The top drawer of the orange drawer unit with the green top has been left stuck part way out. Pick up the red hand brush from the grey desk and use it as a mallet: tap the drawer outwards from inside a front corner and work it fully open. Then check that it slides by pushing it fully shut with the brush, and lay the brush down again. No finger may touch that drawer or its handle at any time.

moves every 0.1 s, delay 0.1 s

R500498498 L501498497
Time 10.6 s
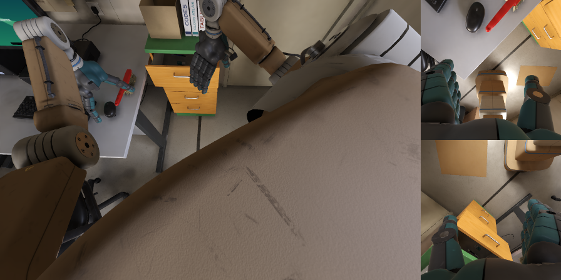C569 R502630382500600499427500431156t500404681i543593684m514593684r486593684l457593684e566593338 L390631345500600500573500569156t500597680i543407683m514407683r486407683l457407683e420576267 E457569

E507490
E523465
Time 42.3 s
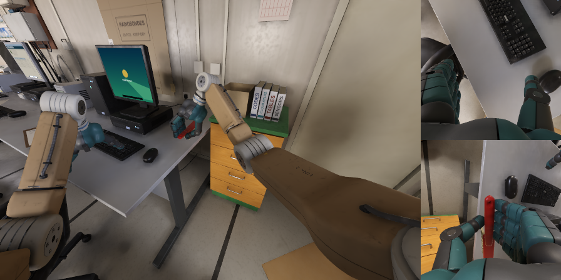C534 R464593401457590505413457523016t500474680i543516683m514516683r486516683l457516683e531570333 L375596367467589533579507561156t500597680i543407683m514407683r486407683l457407683e404586278 E480533

R480516488505491484500
R480517488505491484500
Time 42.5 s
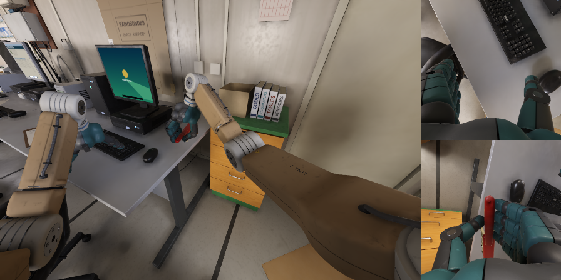C534 R460597399467594505407467516016t500474680i543516683m514516683r486516683l457516683e523566331 L375596367467589533579506561156t500597680i543407683m514407683r486407683l457407683e404586278 E480533

R481516488504491485500
R486512490503493489500
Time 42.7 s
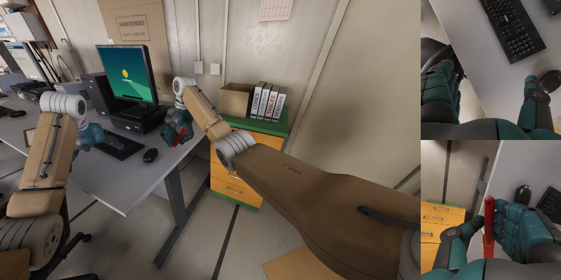C534 R456601397479598505403478508016t500474680i543516683m514516683r486516683l457516683e515563329 L375596367467589533579506561156t500597680i543407683m514407683r486407683l457407683e404586278 E480533

R492507492503495492500
R498502495
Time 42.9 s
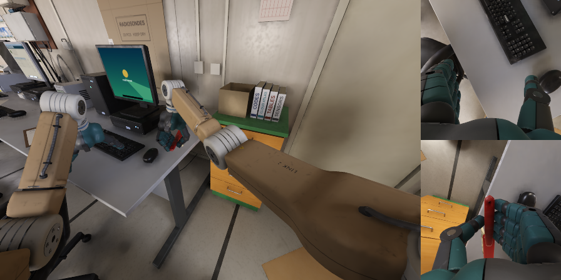C534 R452605395487599505401487502016t500474680i543516683m514516683r486516683l457516683e510559327 L375597367467589533579506561156t500597680i543407683m514407683r486407683l457407683e404586278 E480533

hold
R503498498
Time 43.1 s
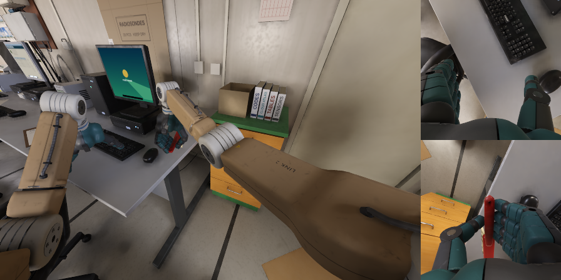C534 R451606395491599506400491500016t500474680i543516683m514516683r486516683l457516683e507557326 L375597367467589533579506561156t500597680i543407683m514407683r486407683l457407683e404586278 E480533

hold
hold
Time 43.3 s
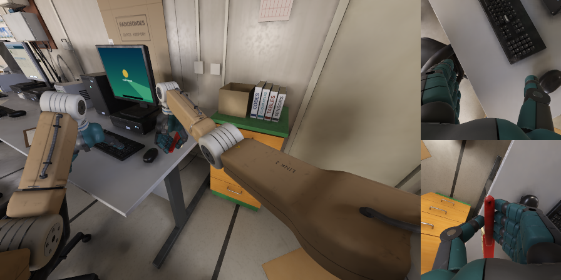C534 R451606395491599506400491500016t500474680i543516683m514516683r486516683l457516683e507558326 L375596367467589533579506561156t500597680i543407683m514407683r486407683l457407683e404586278 E480533

R502503497
R502509496502501500500
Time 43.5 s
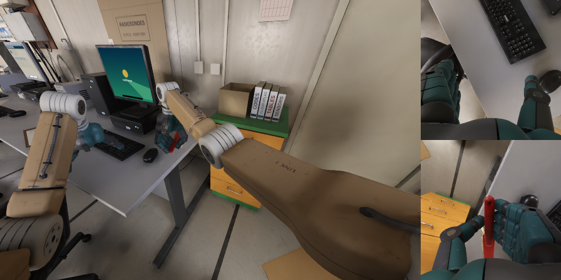C534 R451606395491599506400491500016t500474680i543516683m514516683r486516683l457516683e507558326 L375597367467589533579506561156t500597680i543407683m514407683r486407683l457407683e404585278 E480533

R501515496502502499500
R501515497502502500500
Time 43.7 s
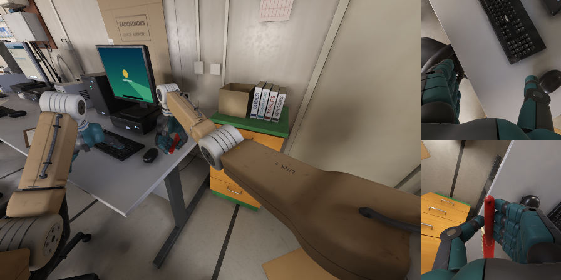C534 R451609395491599507400491501016t500474680i543516683m514516683r486516683l457516683e507560325 L375597367467589533579506561156t500597680i543407683m514407683r486407683l457407683e404586278 E480533

R501512497502501500500
R502508496501500500500t500517494i500491496m500495498r500494498l500491496
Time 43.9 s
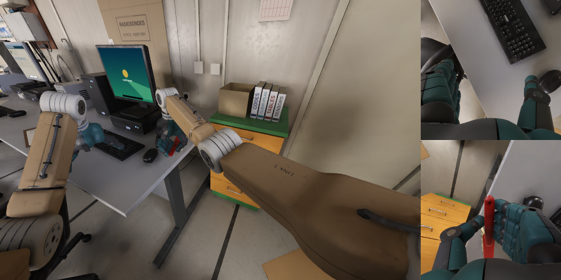C534 R451612395491599508400491502016t500474680i543516683m514516683r486516683l457516683e507561324 L375597367467589533579506561156t500597680i543407683m514407683r486407683l457407683e404585278 E480533

R502503497t500506499i500497499m500498500r500498500l500497499
R503500497t500499500i500501500m500501500r500501500l500501500
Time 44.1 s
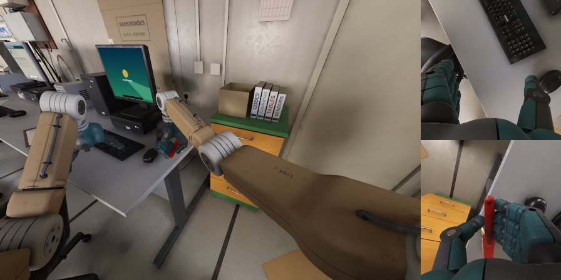C534 R450615395492599508400492502016t500474680i543516683m514516683r486516683l457516683e507563324 L375597367467589533579506561156t500597680i543407683m514407683r486407683l457407683e404585278 E480533

Rt500499500i500501500m500501500r500501500l500501500
Rt500498500i500502500m500502500r500502500l500502500
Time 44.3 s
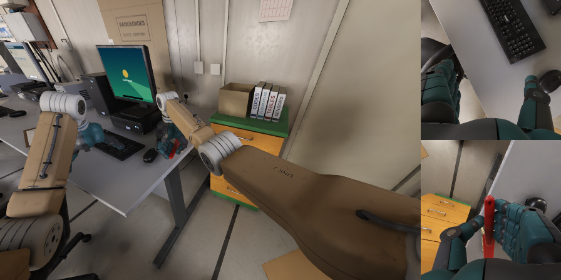C534 R450615395492599508400491502018t500473681i543517683m514517683r486517683l457517683e507563324 L375596368467589533579506561156t500597680i543407683m514407683r486407683l457407683e404586278 E480533

Rt500498500i500502500m500502500r500502500l500502500
Rt500494500i500508500m500508500r500508500l500508500
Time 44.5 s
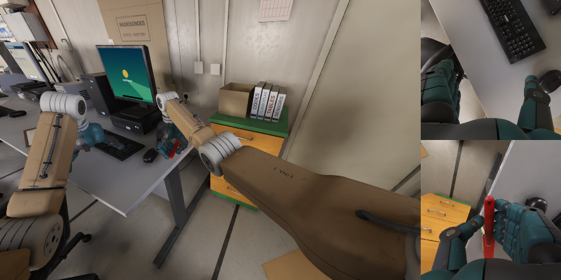C534 R450615395492599508400491502020t500472681i543518683m514518683r486518683l457518683e507563324 L375597368467589533579506561156t500597680i543407683m514407683r486407683l457407683e404586278 E480533

Rt500488499i500515500m500515500r500515500l500514500
Rt500484499i500518500m500518500r500518500l500518500
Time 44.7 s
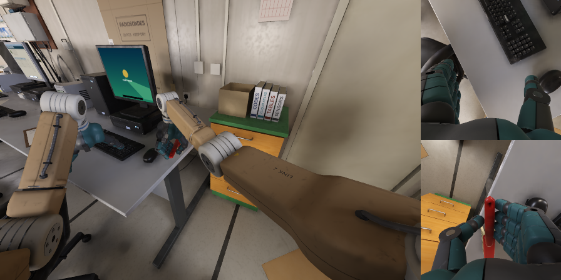C534 R450615395492599508400491502024t500470681i543520683m514520683r486520683l457520683e507563324 L375597368467589533579506561156t500597680i543407683m514407683r486407683l457407683e404585278 E480533

Rt500483499i500519500m500519500r500519500l500519500
Rt500489500
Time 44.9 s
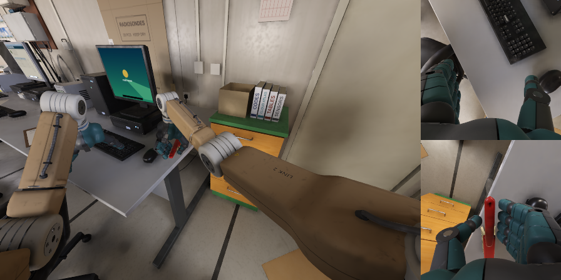C534 R450615395492599508400491502041t500463680i543530683m514530683r486530683l457530683e507564324 L375597368467589533579506561156t500597680i543407683m514407683r486407683l457407683e404585278 E480533

Rt500495500
hold
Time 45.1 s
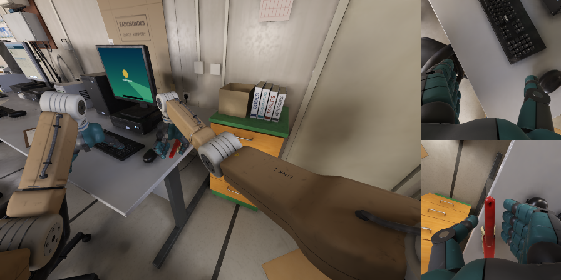C534 R450615395492599508400491502059t500455680i543540683m514540683r486540683l457540683e507564324 L375597368467589533579506561156t500597680i543407683m514407683r486407683l457407683e404585278 E480533

hold
hold
hold
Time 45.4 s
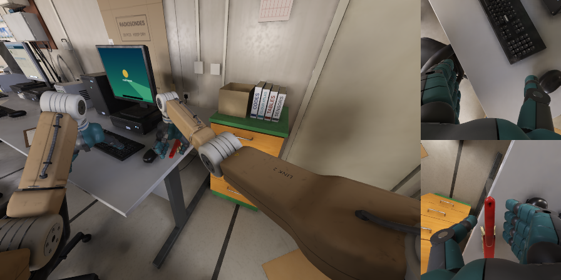C534 R450615395492599508400491502063t500454680i543543683m514543683r486543683l457543683e507564324 L375597368467589533579506561156t500597680i543407683m514407683r486407683l457407683e404585278 E480533

R503492497501500501500t500494500i500506500m500506500r500506500l500506500
R504485496502500502500t500488500i500511500m500511500r500511500l500511500
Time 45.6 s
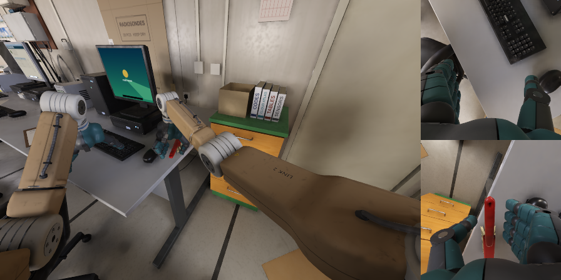C534 R450615395492599508400491502063t500454680i543543683m514543683r486543683l457543683e507564324 L375597368467589533579506561156t500597680i543407683m514407683r486407683l457407683e404585278 E480533

R505476495504500503500t500483500i500516500m500516500r500516500l500516500
R505470494505500504500t500485500i500514500m500514500r500514500l500514500
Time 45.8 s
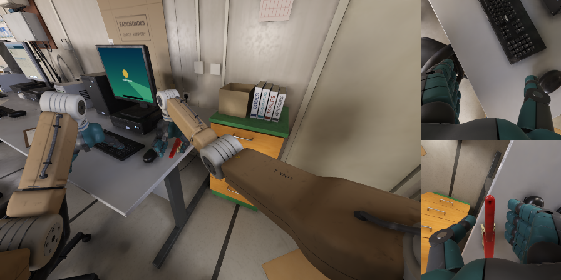C534 R451611394490599511401489502075t500449680i543550683m514550683r486550683l457550683e508566324 L375597367467589533579506561156t500597680i543407683m514407683r486407683l457407683e404585278 E480533

R505466493508500506500
R506467491511500507500
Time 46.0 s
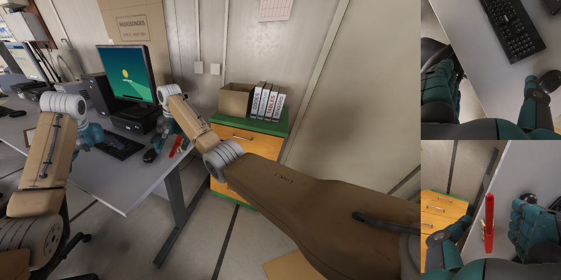C534 R451605394486598515401486501093t500440680i543559683m514559683r486559683l457559683e510570324 L375597367467589533579506561156t500597680i543407683m514407683r486407683l457407683e404585278 E480533

R507470490513500508500
R507473490514500509500
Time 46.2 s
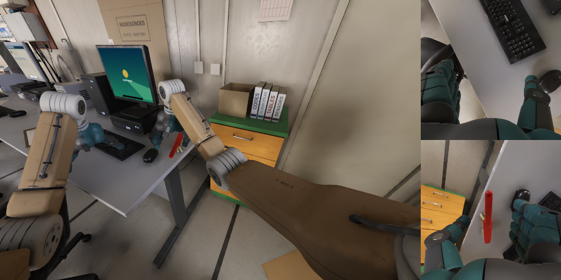C534 R453598392480595525402480500098t500437680i543561683m514561683r486561683l457561683e512576323 L375597368468589533579506561156t500597680i543407683m514407683r486407683l457407683e404585278 E480533

R507475490513500509500
R506477491512500508500
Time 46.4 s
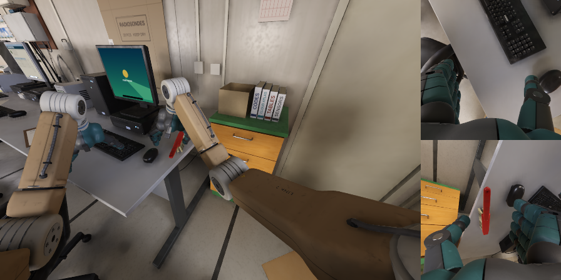C534 R454592390474590534404473497099t500436680i543561683m514561683r486561683l457561683e514583321 L375597368468589533579506561156t500597680i543407683m514407683r486407683l457407683e404585278 E480533

R505482493510500507500
R503488495507500505500
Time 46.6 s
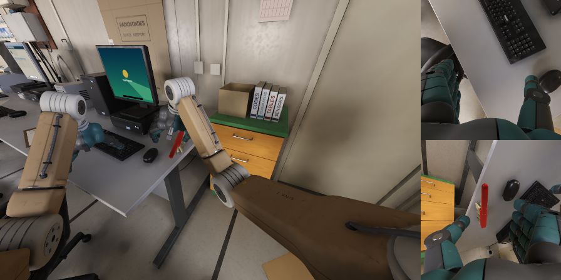C534 R455588389468585542406467495099t500436680i543561683m514561683r486561683l457561683e516588318 L375597368468589533579506561156t500597680i543407683m514407683r486407683l457407683e404585278 E480533

R502493497
hold
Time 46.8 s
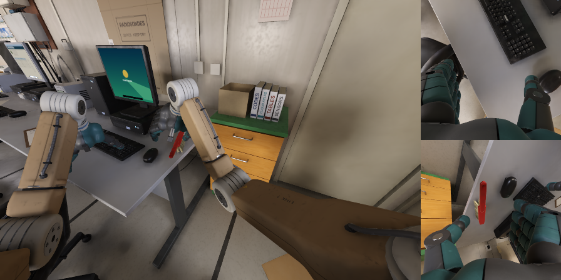C534 R455586388465582546407465493099t500436680i543561683m514561683r486561683l457561683e517591317 L375597368467589533579506561156t500597680i543407683m514407683r486407683l457407683e404585278 E480533

hold
hold
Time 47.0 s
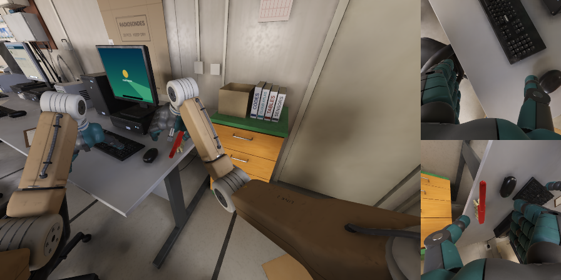C534 R455586388466582546407465493099t500436680i543561683m514561683r486561683l457561683e516591317 L375597368467589533579506561156t500597680i543407683m514407683r486407683l457407683e404585278 E480533

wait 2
R502498500
R503499500
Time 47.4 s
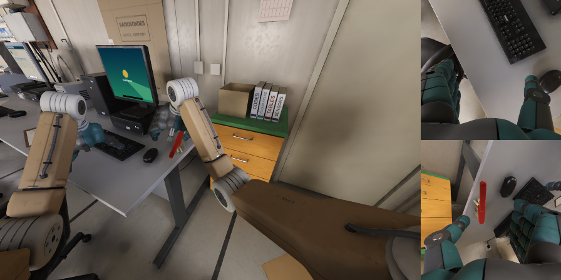C534 R455586388466582546407465493099t500436680i543561683m514561683r486561683l457561683e516591317 L375597368467589533579506561156t500597680i543407683m514407683r486407683l457407683e404585278 E480533

hold
hold
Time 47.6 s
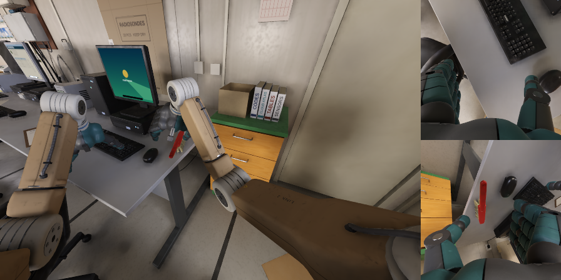C534 R455586388466582546407465493099t500436680i543561683m514561683r486561683l457561683e517591317 L375597368467589533579506561156t500597680i543407683m514407683r486407683l457407683e404585278 E480533

hold
hold
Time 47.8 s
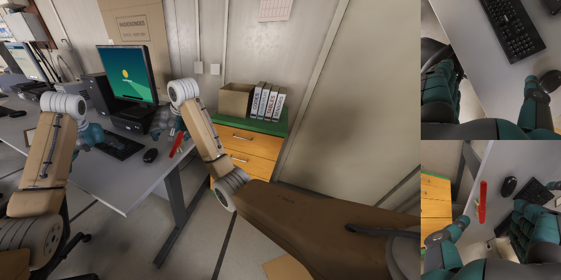C534 R455586388466582546407465493099t500436680i543561683m514561683r486561683l457561683e517591317 L375597368467589533579506561156t500597680i543407683m514407683r486407683l457407683e404585278 E480533

hold
hold
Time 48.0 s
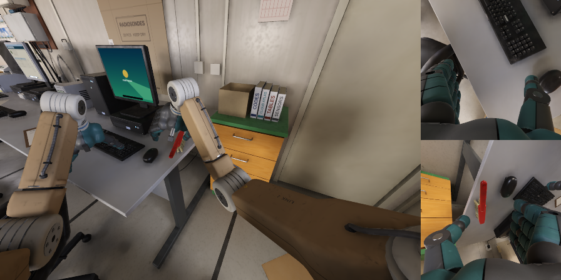C534 R455586388466582546407465493099t500436680i543561683m514561683r486561683l457561683e517591317 L375597368467589533579506561156t500597680i543407683m514407683r486407683l457407683e404585278 E480533

hold
hold
